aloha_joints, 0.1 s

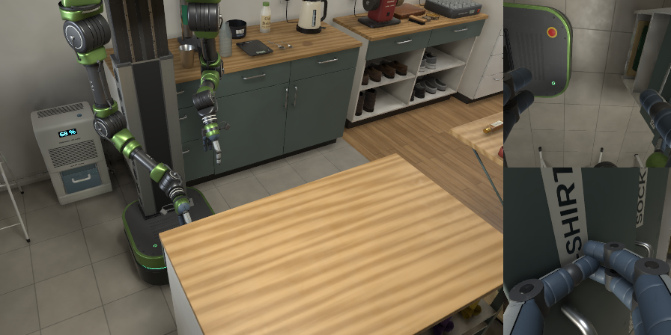R joints -31 -4 71 -118 -35 -55, 557 -62 710, 72 0 -70, -70 0 -72, 0, tips 0 2 141, 12 5 146, -12 5 146. L joints -28 -38 138 -21 -62 -148, 285 153 844, 5 0 -100, 100 -1 5, 99, tips 0 59 146, 12 -58 147, -12 -58 147. Torso joints 617. Base. Camera 1614 -377 1901, -69 37 -62, 46 89 2
[-0.497, -0.669, 2.412, -0.370, -1.084, -2.587, 0.79, 0.000, 0.059, 0.146, 0.012, -0.058, 0.147, -0.012, -0.058, 0.147, -0.534, -0.068, 1.235, -2.060, -0.615, -0.952, 0.00, 0.000, 0.002, 0.141, 0.012, 0.005, 0.146, -0.012, 0.005, 0.146, 0.617, 0.000, 0.000, 0.000]

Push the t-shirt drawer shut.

[-0.496, -0.667, 2.411, -0.368, -1.086, -2.590, 0.79, 0.000, 0.059, 0.146, 0.012, -0.058, 0.147, -0.012, -0.058, 0.147, -0.504, -0.019, 1.180, -2.092, -0.597, -0.924, 0.00, 0.000, 0.000, 0.142, 0.012, 0.002, 0.145, -0.012, 0.001, 0.145, 0.617, 0.000, 0.000, 0.000]
